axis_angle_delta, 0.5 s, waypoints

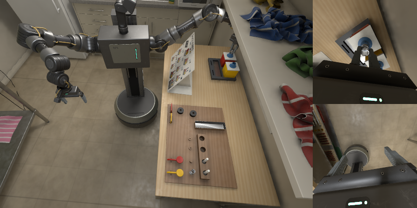R 511 -301 154, 0 0 -100, 0 -100 0, 110. L 79 850 167, 1 0 -100, 78 62 0, 22. Base. Camera 1073 151 949, -54 5 -84, 6 100 2

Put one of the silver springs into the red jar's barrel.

right position: 0.0 0.0 0.0
left position: 0.0 0.0 -1.3; gripper: 1.2
base: 0.0 0.0 0.0
